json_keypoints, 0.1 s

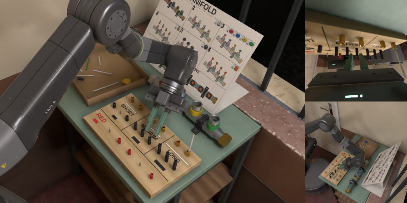R 531 -179 67, -76 0 -65, 0 -100 0, 19. Base. Camera -67 -443 855, 63 29 -72, 47 -88 7
{"arm": {"points": [622.3, -179.1, 144.4, 530.8, -160.1, 66.7, 530.9, -198.8, 66.7]}, "base": [0.0, 0.0, 0.000]}

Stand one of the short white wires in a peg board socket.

{"arm": {"points": [635.8, -164.9, 175.8, 552.0, -145.6, 89.9, 554.3, -184.3, 87.7]}, "base": [0.0, -0.1, 0.000]}
